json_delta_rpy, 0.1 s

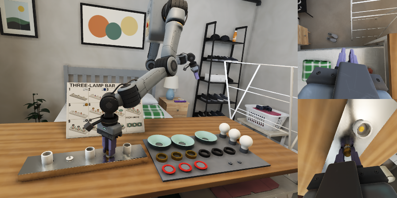R -262 -601 49, 0 0 -100, 77 -64 0, 24. L 437 301 271, 48 13 -87, -4 -98 -17, 14. Base. Camera -188 -1232 446, 11 96 -26, 99 -10 8

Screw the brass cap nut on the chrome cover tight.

{"right": {"rotation": {"roll": 0.0, "pitch": 0.0, "yaw": -0.4}, "grip": 0.36}}
